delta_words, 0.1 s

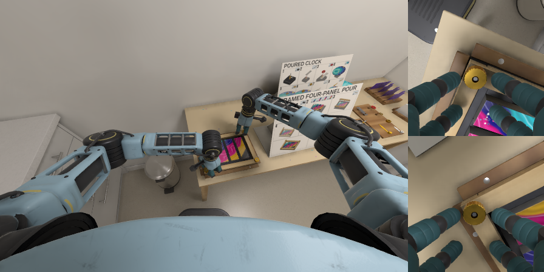R 200 604 424, 0 100 0, -27 0 -96, 28, tips 19 -22 131, 19 22 131, -19 21 131, -19 -22 131. L 25 603 214, 0 100 -1, -57 1 82, 28, tips 18 22 131, 19 -22 131, -19 -22 131, -19 22 131. Base. Head 0 57. Camera 647, 0 84 54, 100 0 0

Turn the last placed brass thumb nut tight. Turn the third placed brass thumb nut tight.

R right 1 near 11 ccw 35 close 1t500500500i500500500m500500500r500500500 L left 8 away 7 ccw 33t500500500i500501500m500500500r500500500 B500500500 E501500
